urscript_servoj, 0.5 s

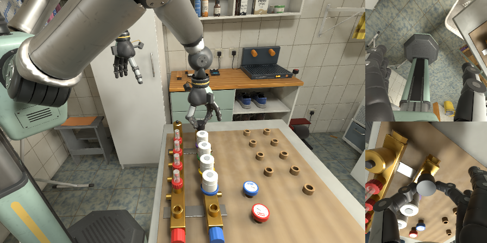R joints -30 130 20 114 -60 23 147, 467 -395 115, 1 0 -100, 99 -16 1, 27, tips 0 -23 144, 23 78 145, 0 22 146, -23 78 145. L joints 136 5 -105 106 -65 41 -76, 409 -47 239, 0 0 -100, 0 -100 0, 126, tips 0 76 145, 23 -74 147, 0 -74 147, -23 -74 147. Torso joints 737. Base. Camera 6 -771 482, 60 61 -52, 69 -72 -4
servoj([-0.5309, 2.2623, 0.3487, 1.9908, -1.0509, 0.4021, 2.5642]) # right
rq_move(199) # right
set_thumb([0.000, -0.023, 0.144]) # right
set_index([0.023, 0.078, 0.145]) # right
set_middle([0.000, 0.022, 0.146]) # right
set_ring([-0.023, 0.078, 0.145]) # right
servoj([2.3808, 0.0940, -1.8400, 1.8527, -1.1411, 0.7199, -1.3338]) # left
rq_move(0) # left
set_thumb([0.000, 0.076, 0.145]) # left
set_index([0.023, -0.074, 0.147]) # left
set_middle([0.000, -0.074, 0.147]) # left
set_ring([-0.023, -0.074, 0.147]) # left
set_torso([0.737])
set_base([0.000, 0.000, 0.0000])

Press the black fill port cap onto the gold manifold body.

servoj([-0.5581, 2.2561, 0.3460, 1.9936, -1.0324, 0.3762, 2.5688]) # right
rq_move(229) # right
set_thumb([0.000, 0.003, 0.132]) # right
set_middle([0.000, -0.017, 0.126]) # right
set_ring([-0.023, 0.077, 0.145]) # right
set_base([0.000, 0.000, -0.0002])
